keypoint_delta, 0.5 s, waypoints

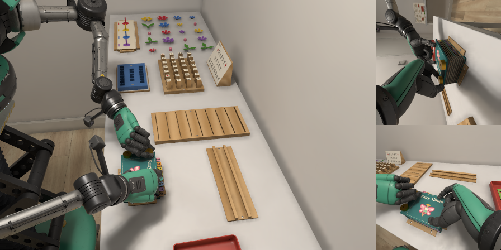R -108 659 606, -15 74 66, 97 0 23, 38, tips 17 9 125, 16 82 125, 6 44 72, -10 41 65, -22 39 58. L -94 661 715, 77 64 -4, -2 10 100, 5, tips 15 -34 124, 15 -63 125, 7 -45 62, -10 -43 56, -22 -42 51. Base. Camera 719, 1 62 78, 100 -2 0

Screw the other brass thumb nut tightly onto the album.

R499504500503500501494500499t497501500i499502500m500500500r500500500l501500499 L494500498499502505499501493t500506500i499495499m500500501r500500500l500500500 B500500500
